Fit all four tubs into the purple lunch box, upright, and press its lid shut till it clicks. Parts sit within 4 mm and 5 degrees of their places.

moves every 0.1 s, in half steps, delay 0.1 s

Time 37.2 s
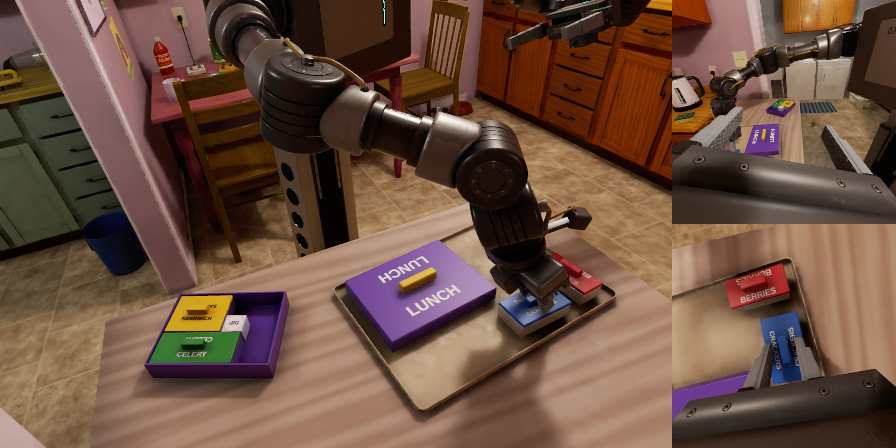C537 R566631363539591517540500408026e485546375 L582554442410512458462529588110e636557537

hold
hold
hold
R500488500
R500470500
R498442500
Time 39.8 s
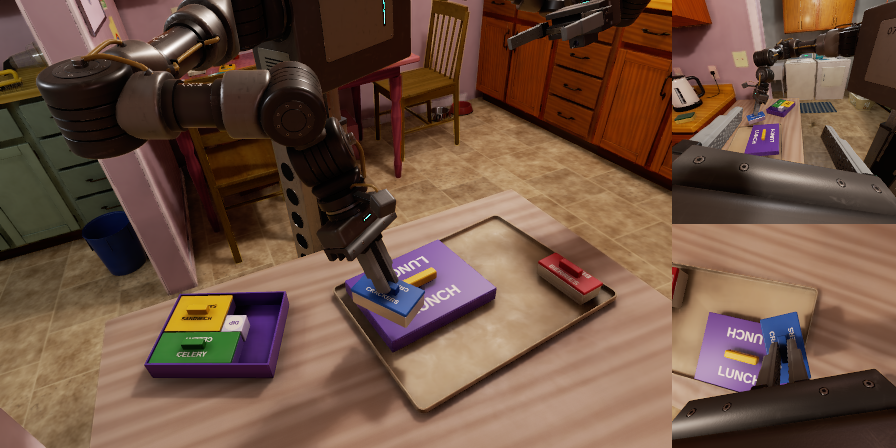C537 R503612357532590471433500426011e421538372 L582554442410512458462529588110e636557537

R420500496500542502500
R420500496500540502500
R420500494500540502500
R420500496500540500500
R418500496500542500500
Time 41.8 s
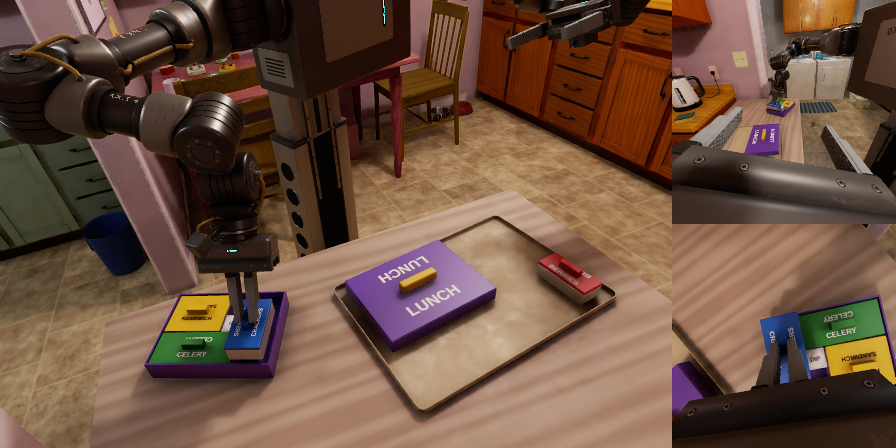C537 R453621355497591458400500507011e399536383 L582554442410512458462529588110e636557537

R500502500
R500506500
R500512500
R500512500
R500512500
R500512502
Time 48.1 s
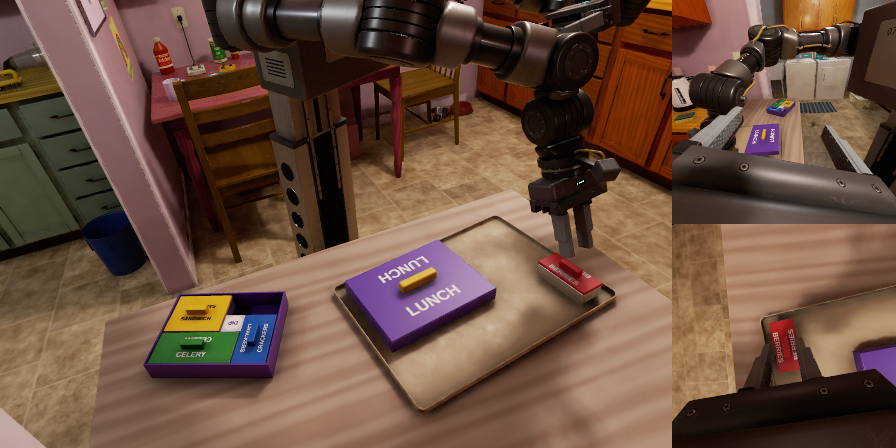C537 R585621377518591463411499455031e518531397 L581554442410512458462529588110e636558537

hold
hold
hold
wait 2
R500524500
R502548500
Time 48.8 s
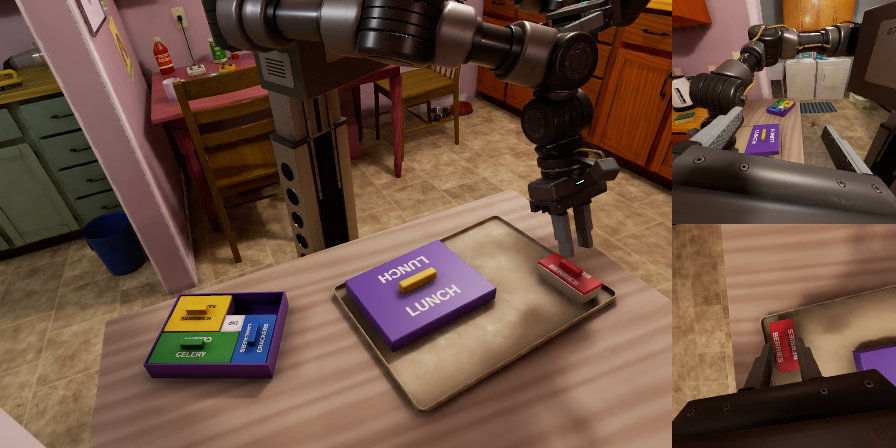C537 R585622377518591463410500455031e518532397 L582554442410512458462529588110e636558537

R500556500
R502544498
R500524500
hold
hold
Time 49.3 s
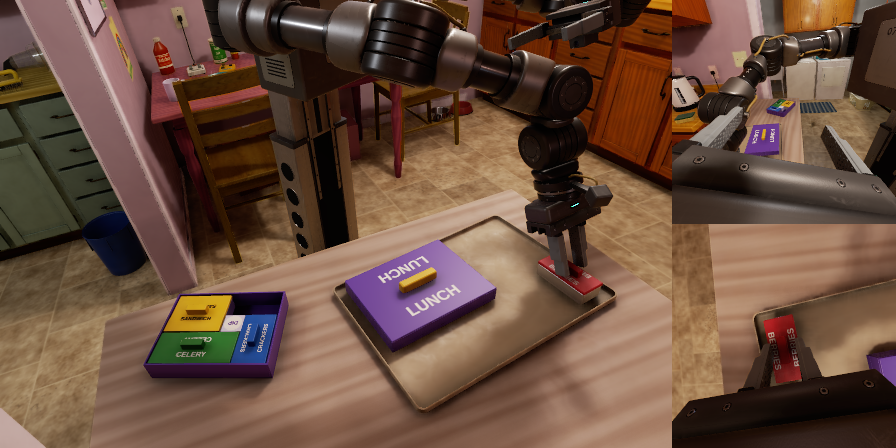C537 R586631377518591463410499455031e519539398 L582554442410512458462529588110e636558537

hold
hold
R500500500502500500469
hold
hold
hold
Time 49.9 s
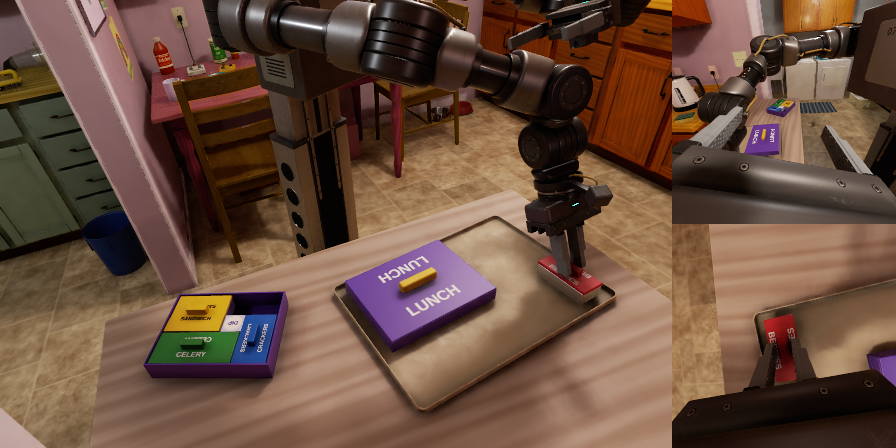C537 R586631377518592464410500455016e519539398 L582554442410512458462529588110e636558537

hold
hold
R500496500
R500480500
R498458500
R494428500
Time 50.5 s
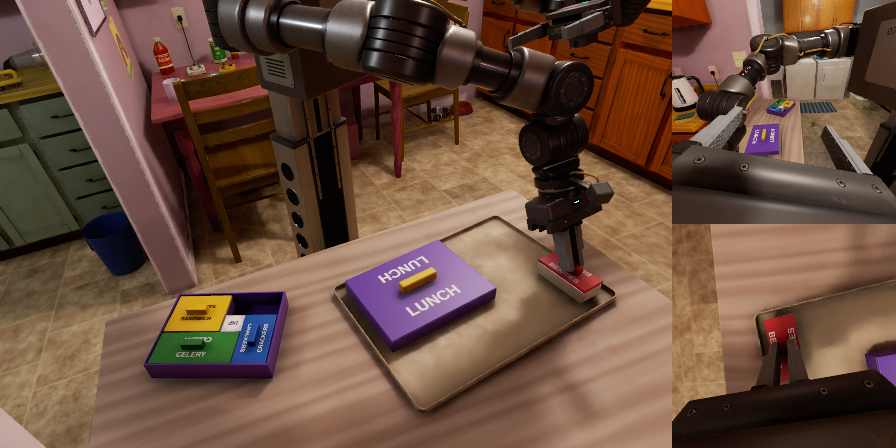C537 R586627377518592464410500455011e519536397 L582554442410512458462529588110e636558537

R484410499500498500500e477430479
R456422498500490500500e452432458
R424452498500484500500e425446439
R398482495500478500500
R386494493500476500500
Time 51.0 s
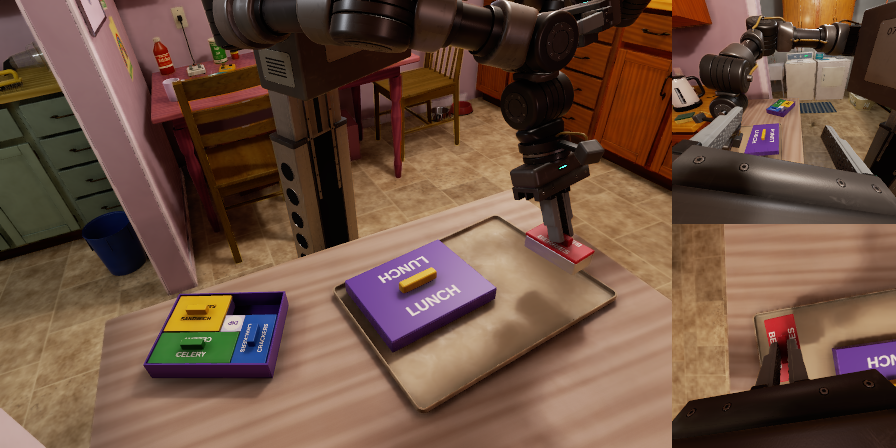C537 R573612377522591465415500447011e505522386 L582554442410512458462529588110e636557537

R380502496500474500500
R380500498500474502500
R382500498502474502500
R380500498502474500500
R380502498500474500500e366498466
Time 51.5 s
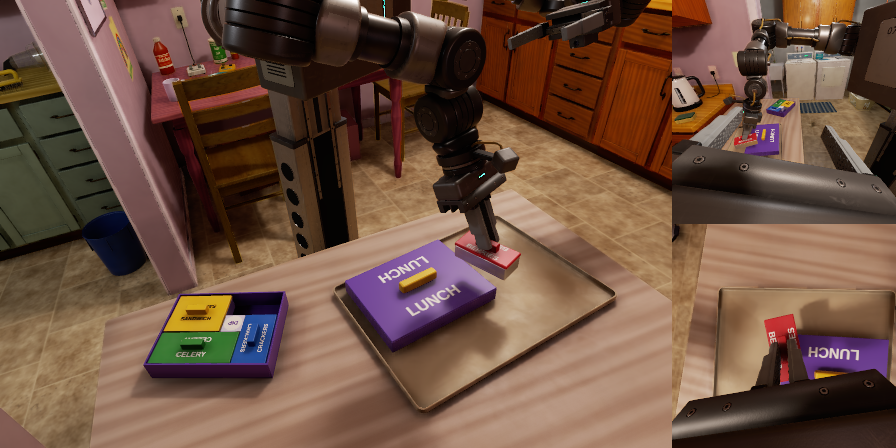C537 R543612376529591471429500430011e475520372 L582554442410512458462529588110e636557537

R380502496500472500500e363500476
R382500498500474500500
R382500498502474500500
R380500498500474500500
R382500498500474502500
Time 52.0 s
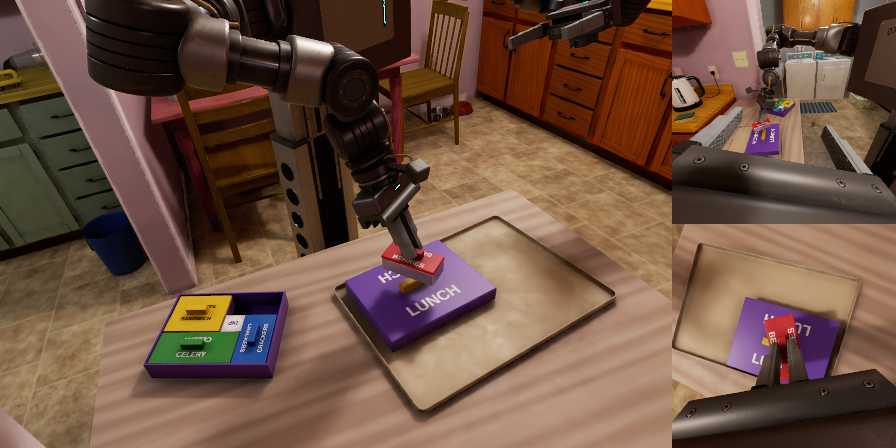C537 R517612375534591478445500416011e445521368 L582554442410512458462529588110e636557537

R382500498500474502500
R382500498500474500500
R382500498500474500500
R380500498500474500500
R380498498500474500500
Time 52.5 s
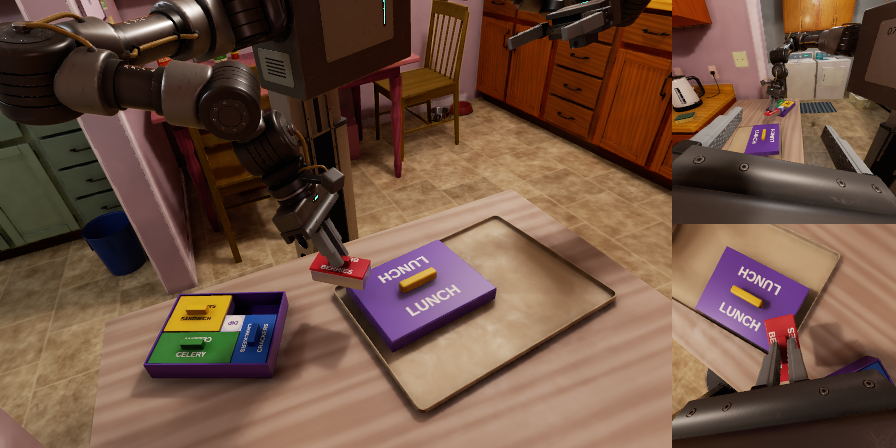C537 R484612374539591486467500406011e398531383 L582554442410512458462529588110e636557537

R382500498500474500500
R382500498500474502500
R384506497500474502500e418548592
R402522499500478502500
R428540499500484500500
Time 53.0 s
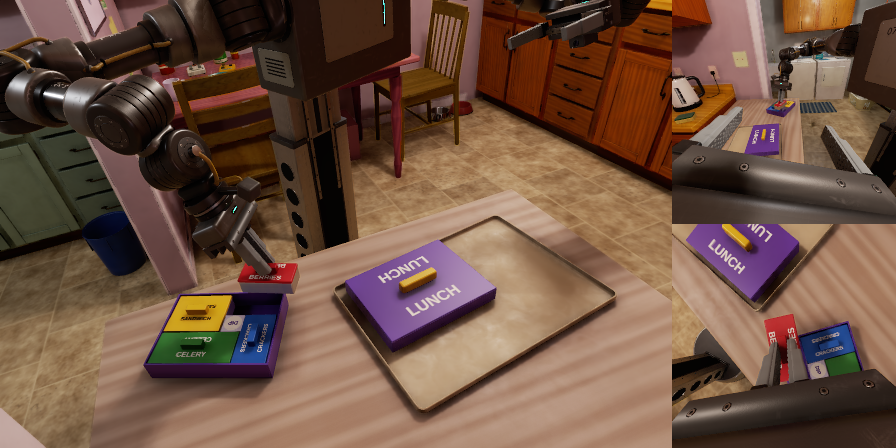C537 R458613374541591494486500401011e377539402 L582554442410512458462529588110e636558537

R458544498500490502500
R484536499
R498522500
R500508500
hold
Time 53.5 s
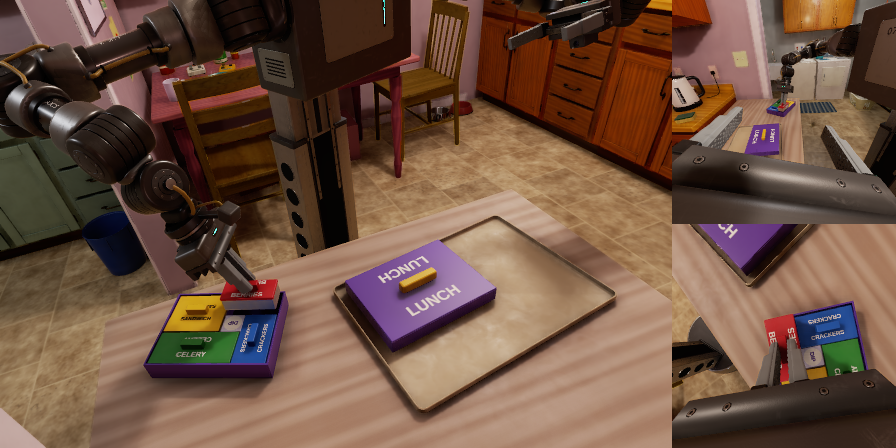C537 R450621374540592497493500400011e373543408 L582554442410512458462529588110e636558537

hold
hold
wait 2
R500502502500500498500
R500506502
R500510502
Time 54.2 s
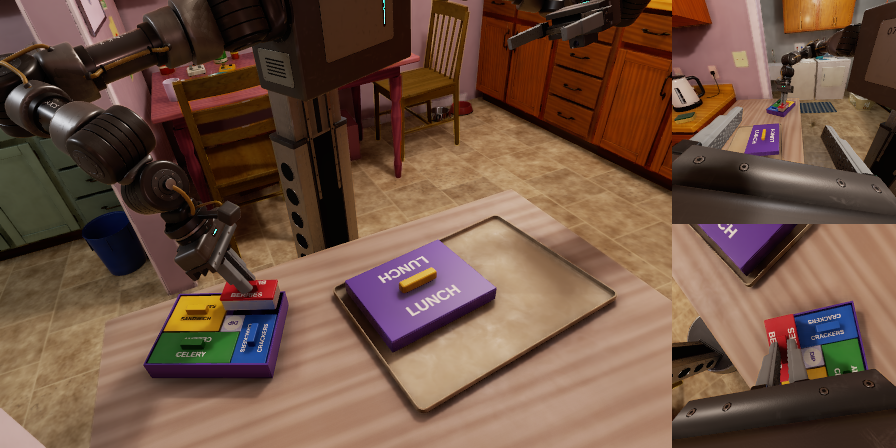C537 R450622374541591497492500400011e372543408 L582554442410512458462529588110e636558537

R500510500
R500510500
R500512500
R500512502
R500512500
